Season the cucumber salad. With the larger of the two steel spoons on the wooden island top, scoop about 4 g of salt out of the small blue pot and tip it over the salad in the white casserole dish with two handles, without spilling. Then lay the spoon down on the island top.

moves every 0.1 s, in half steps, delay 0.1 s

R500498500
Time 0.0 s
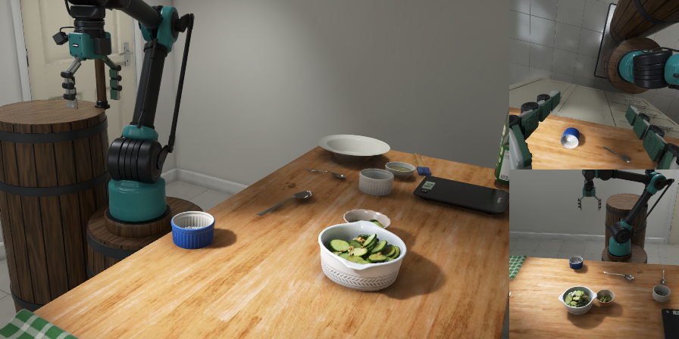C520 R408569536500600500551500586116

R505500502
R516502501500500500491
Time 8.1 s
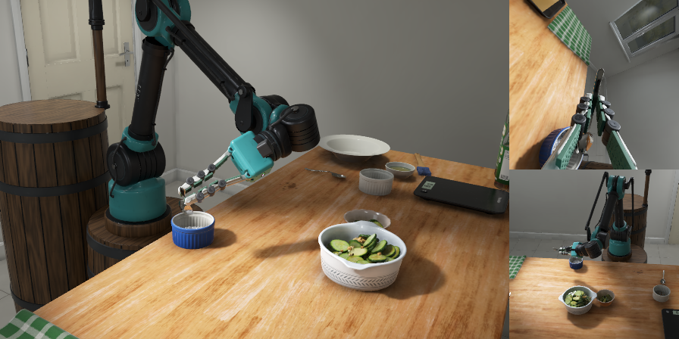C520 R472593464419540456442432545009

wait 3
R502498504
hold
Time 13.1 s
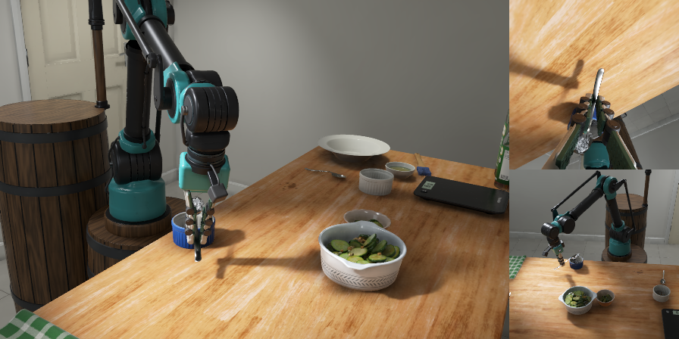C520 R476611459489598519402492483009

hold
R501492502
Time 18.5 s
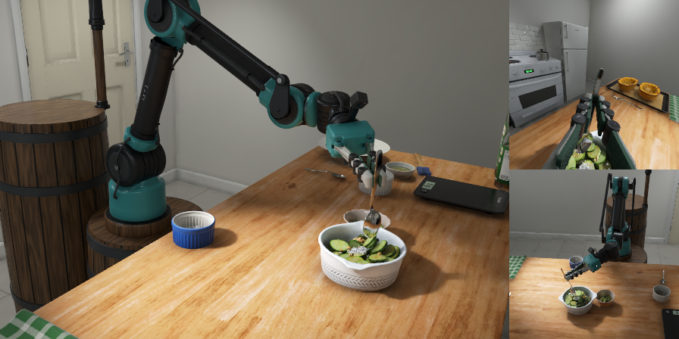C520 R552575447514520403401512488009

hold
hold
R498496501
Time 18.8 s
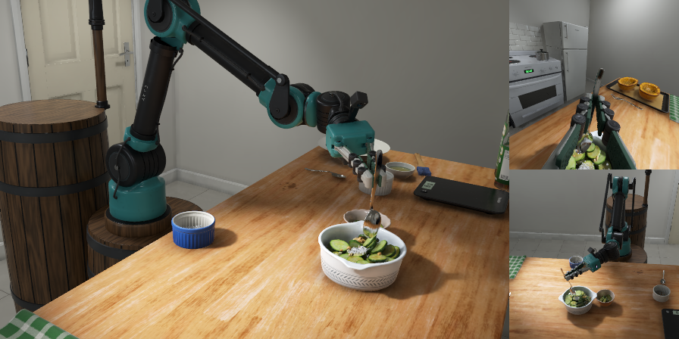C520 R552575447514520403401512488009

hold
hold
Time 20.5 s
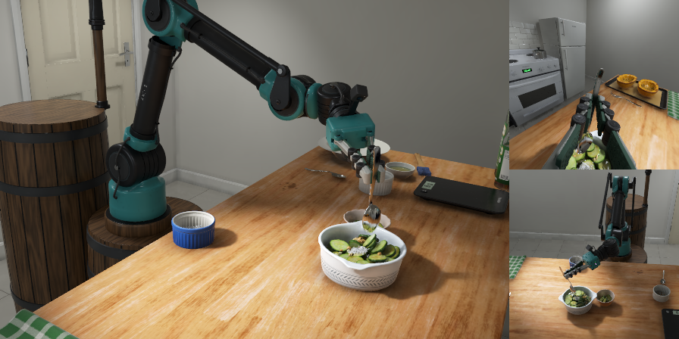C520 R549572446510530405402517494009

R454500483556514488500
R454514485560512490500
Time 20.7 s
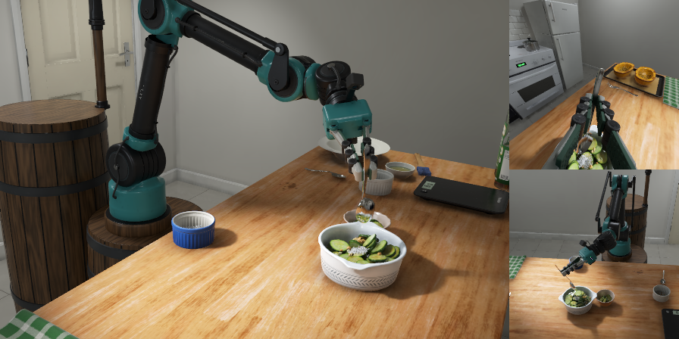C520 R545571444507547412402521503009

R455524486561508492500
R459536489561506497500
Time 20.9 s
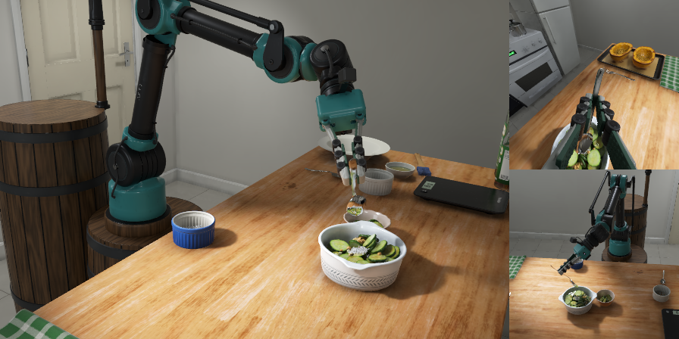C520 R540574442506566425403522512009

R462544494562504499500
R464554500563500502500
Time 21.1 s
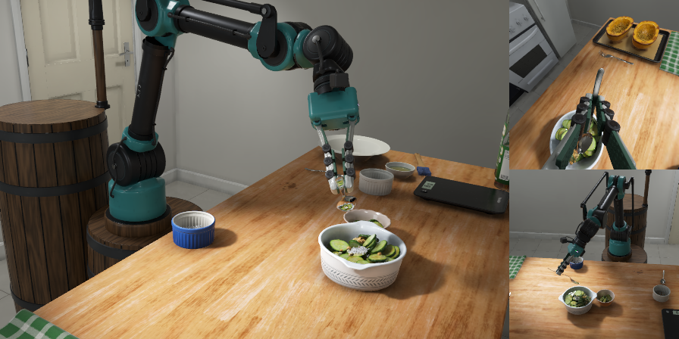C520 R535578441505581442404520519009

R464562504563496505500
R463574511559494507500
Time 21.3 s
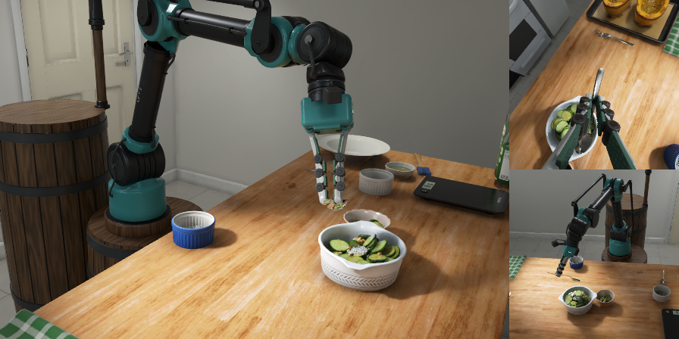C520 R532584441505592462403514522009

R462586519555492508500
R463598525542490508500
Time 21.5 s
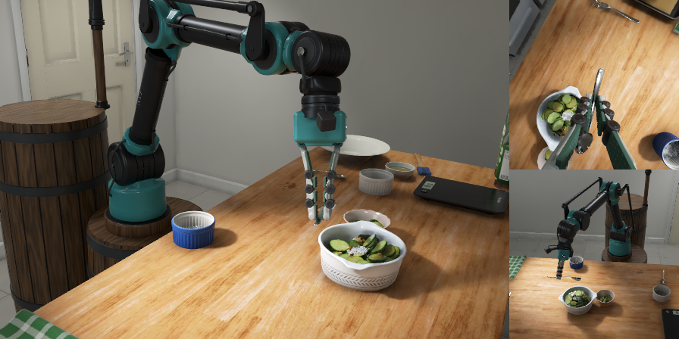C520 R528593442503598482403507522009

R465606528528490506500
R472596525513494503500
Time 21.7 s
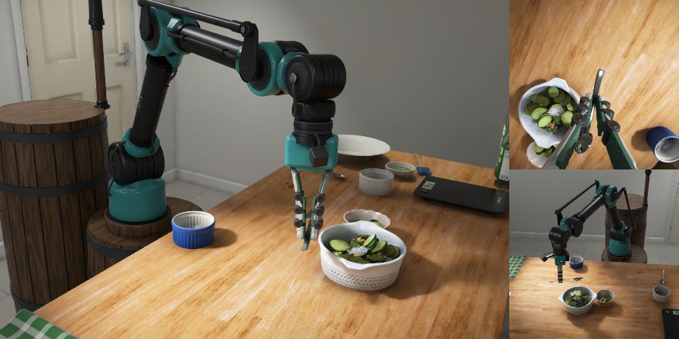C520 R524604444501600496402502518009

R481580516
R489558510
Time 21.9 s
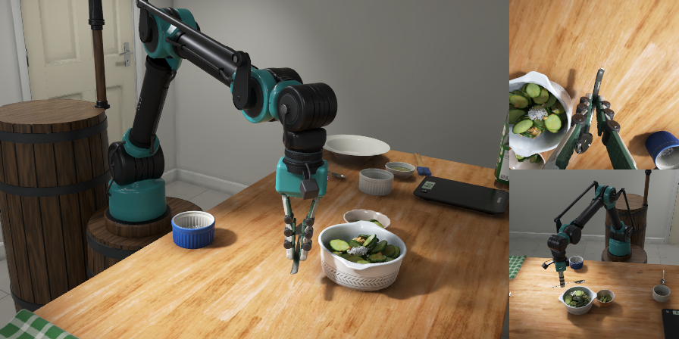C520 R521614446501600499401501517009

R496536504
R499518503
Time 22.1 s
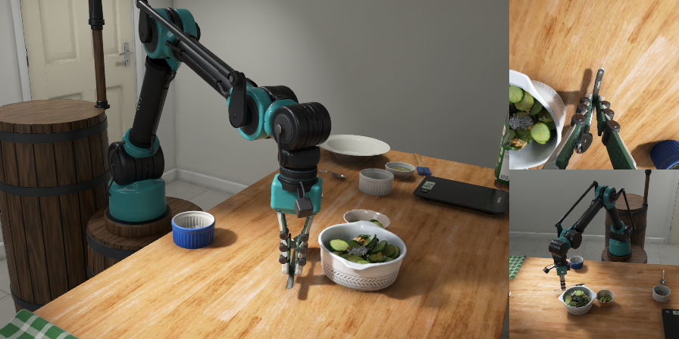C520 R520620447501600499401501517009

R499506503
R499500503
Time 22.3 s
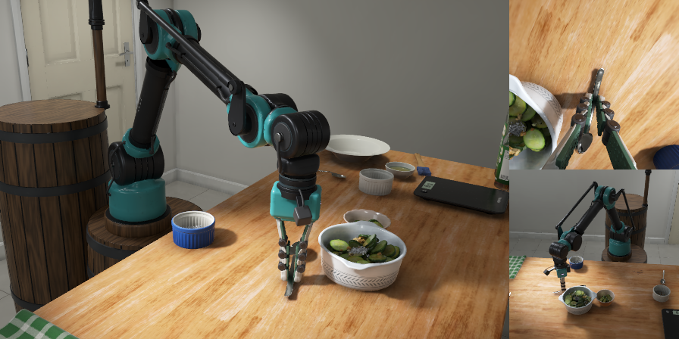C520 R520622447500600499401500517009

hold
hold
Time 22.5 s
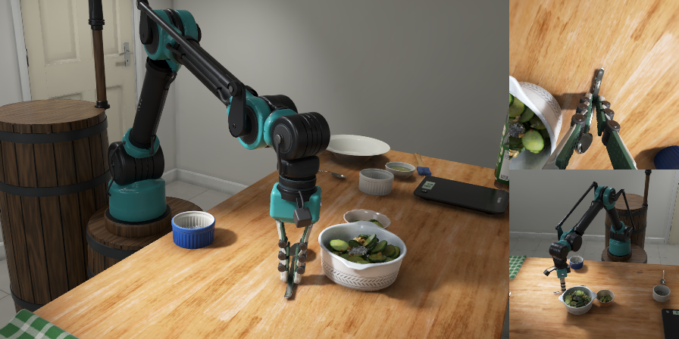C520 R520623447500600500401500517009

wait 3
R500496504
hold
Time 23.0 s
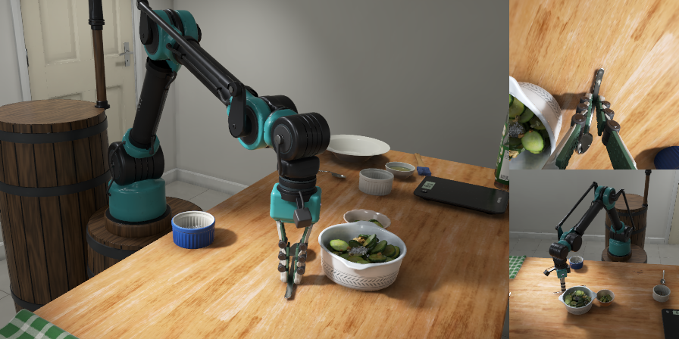C520 R520623447500600499401500517009

hold
hold
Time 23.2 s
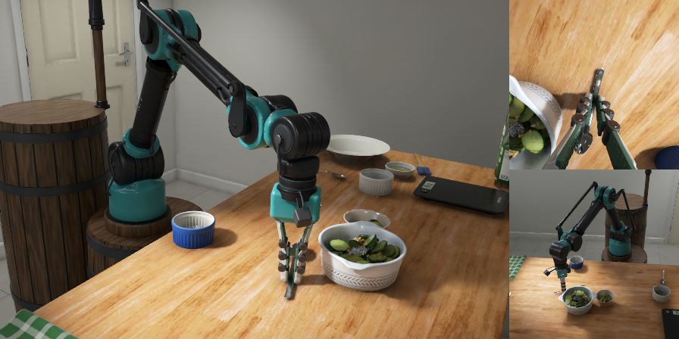C520 R520623447500600499401500517009

R501496502500500500521
hold
hold
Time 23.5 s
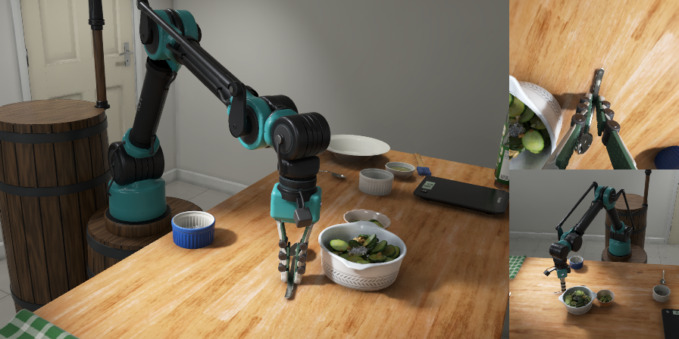C520 R520623447500600499401500517010

hold
hold
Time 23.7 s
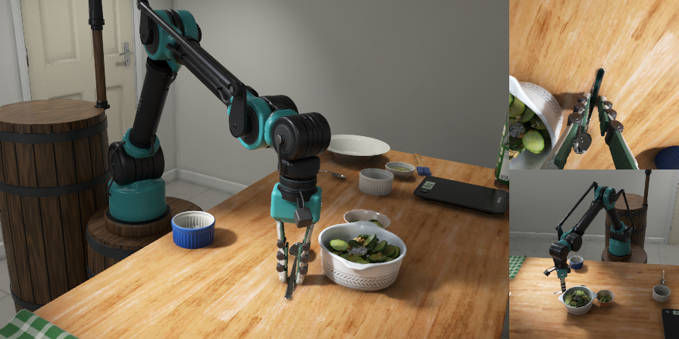C520 R520622447500600499401500517028

hold
R499490503
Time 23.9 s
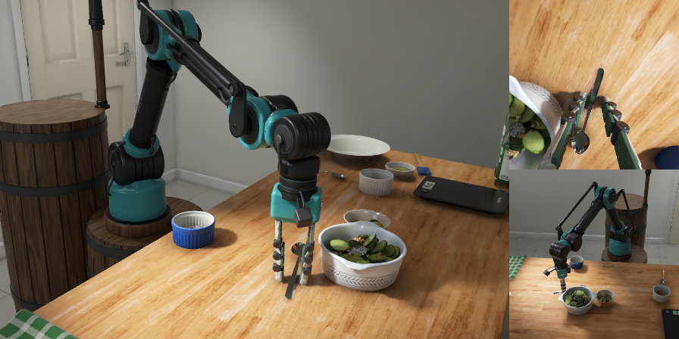C520 R520622447500600499401500517030

R499482503
R499456503500500500513
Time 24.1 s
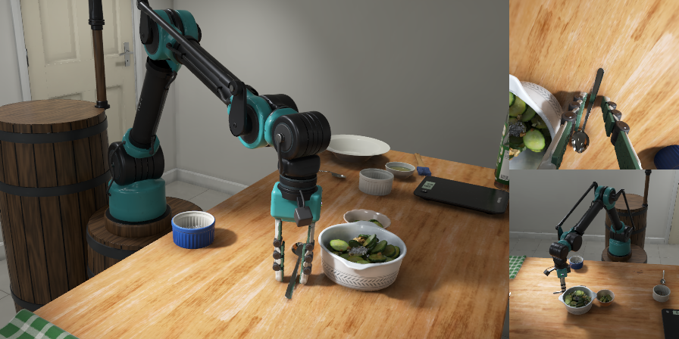C520 R520621447500600499401500517030

R499424503
R500400504500500500540
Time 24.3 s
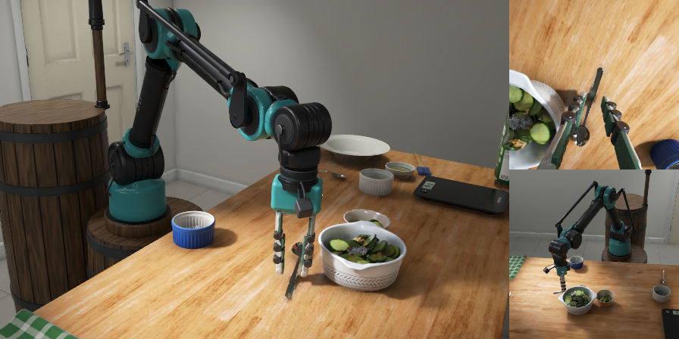C520 R520614447500600500401500517032

R500394504500500500540
R499410503500500500538
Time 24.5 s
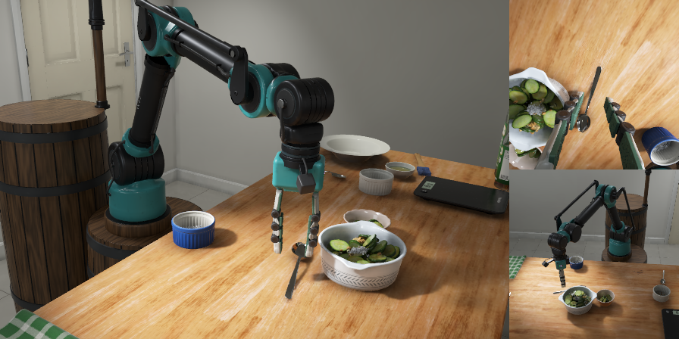C520 R520602447500600500401500517055

R499444503
R499472503
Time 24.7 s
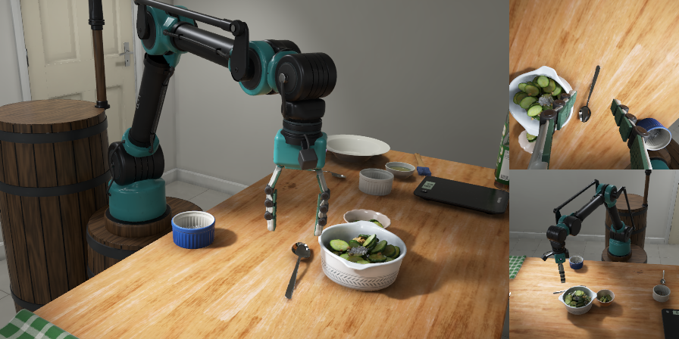C520 R520596447500600500401500517080

hold
hold
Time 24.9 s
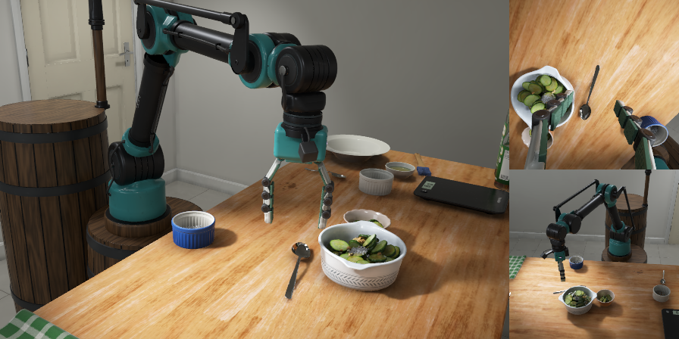C520 R520595447500600500401500517080

hold
R499496503
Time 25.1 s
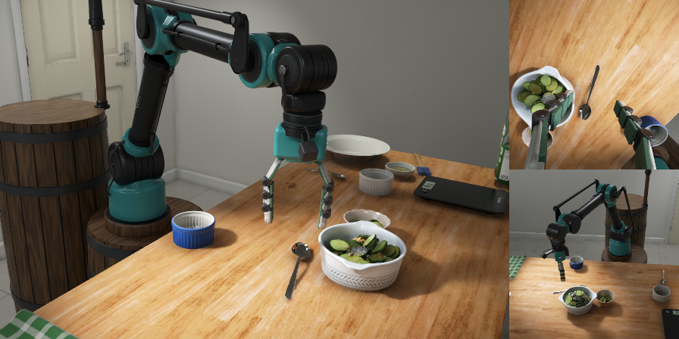C520 R520595447500600500401500517080

hold
hold
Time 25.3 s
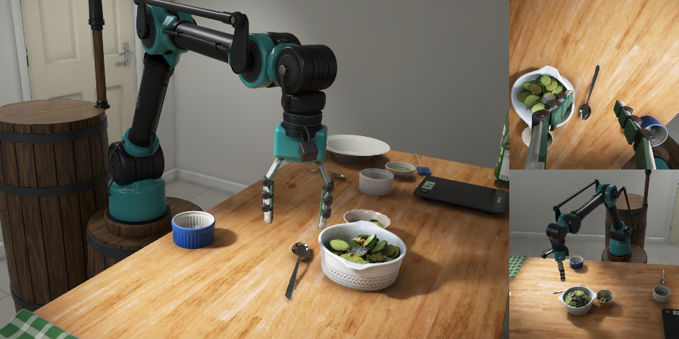C520 R520595447500600500401500517080

hold
hold
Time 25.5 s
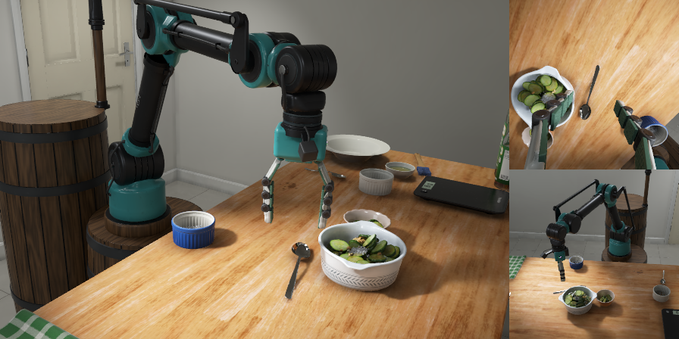C520 R520595447500600500401500517080

hold
hold
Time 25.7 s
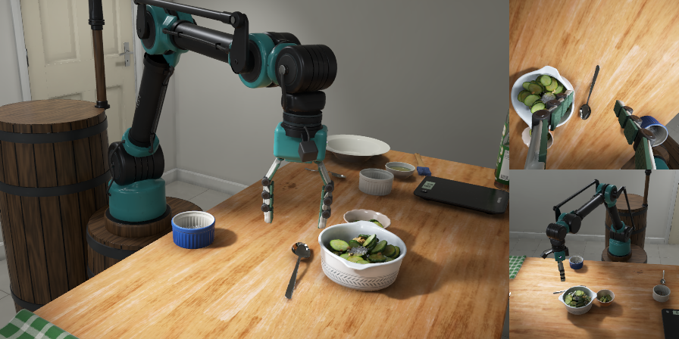C520 R520595447500600500401500517080

done
